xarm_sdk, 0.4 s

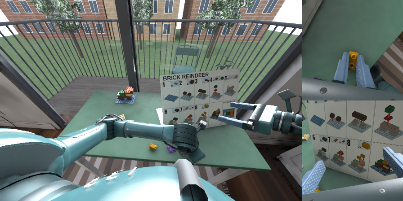R 464 -205 175, 51 75 -42, 82 -57 0, 110. L 334 -93 24, 27 -31 -91, -74 -67 1, 14. Base. Camera 110 23 483, 72 21 -67, 28 -96 0
right.set_servo_cartesian([464.2, -204.6, 175.4, -179.9, -64.9, 55.4])
right.set_gripper_position(850)
left.set_servo_cartesian([334.1, -93.3, 24.3, 179.7, -24.1, -48.0])
left.set_gripper_position(111)
base.move(0.0, 0.0, 0.0)

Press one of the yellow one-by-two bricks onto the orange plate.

right.set_servo_cartesian([464.2, -204.5, 175.5, -179.9, -64.9, 55.4])
left.set_servo_cartesian([345.4, -34.6, 69.0, 179.8, -24.0, -48.5])
left.set_gripper_position(0)
